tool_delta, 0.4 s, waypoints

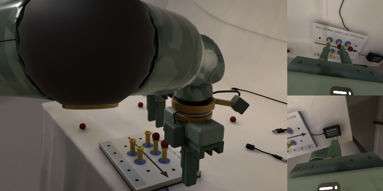R 82 322 467, 1 100 0, 45 0 -89, 0. L 32 323 725, 1 100 2, 45 1 -89, 32. Base. Camera 1168, 0 34 94, 100 0 0

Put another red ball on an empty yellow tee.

R500500500 L545419499500499500515 B500500500
